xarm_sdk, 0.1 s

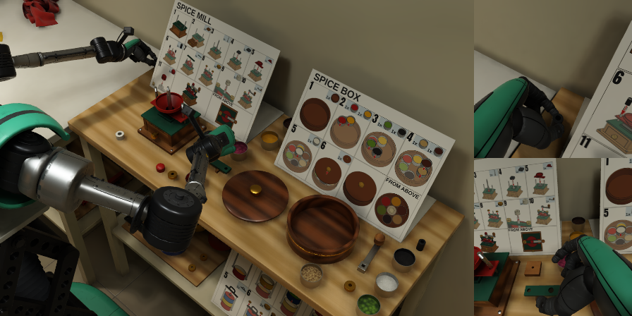R 523 -196 126, 16 66 -73, 97 -24 0, 39, tips 15 10 124, 15 84 125, 6 43 74, -10 40 66, -22 39 59. L 723 249 56, 51 -48 -71, -69 -72 -1, 5, tips 15 -32 124, 16 -59 126, 6 -44 64, -10 -41 57, -22 -41 51. Base. Camera -270 -996 1231, 52 46 -72, 66 -75 0
right.set_servo_cartesian([523.0, -195.8, 125.6, -179.9, -42.8, 75.8])
right.set_gripper_position(347)
right.move_thumb(14.9, 9.5, 123.9)
right.move_index(15.2, 84.0, 125.4)
right.move_middle(6.1, 43.4, 73.8)
right.move_ring(-9.9, 40.1, 65.7)
right.move_little(-21.6, 39.5, 59.0)
left.set_servo_cartesian([723.0, 248.8, 56.4, -179.3, -44.5, -44.2])
left.set_gripper_position(42)
left.move_thumb(15.0, -32.1, 124.1)
left.move_index(15.6, -59.5, 125.7)
left.move_middle(6.5, -44.1, 63.6)
left.move_ring(-9.7, -41.0, 56.7)
left.move_little(-21.7, -41.3, 51.4)
base.move(0.0, 0.0, 0.0)

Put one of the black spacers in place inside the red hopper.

right.set_servo_cartesian([522.6, -195.6, 125.7, -179.9, -42.8, 75.8])
right.set_gripper_position(346)
right.move_thumb(14.9, 9.1, 124.0)
right.move_middle(6.1, 43.7, 73.5)
right.move_ring(-9.9, 40.1, 65.8)
right.move_little(-21.4, 39.4, 58.8)
left.set_servo_cartesian([699.4, 257.0, 88.0, -179.3, -44.5, -46.2])
left.set_gripper_position(0)
left.move_thumb(15.9, -41.9, 121.5)
left.move_index(16.7, -50.0, 122.8)
left.move_middle(6.4, -44.8, 62.8)
left.move_ring(-10.6, -41.7, 56.1)
left.move_little(-21.3, -41.2, 51.3)
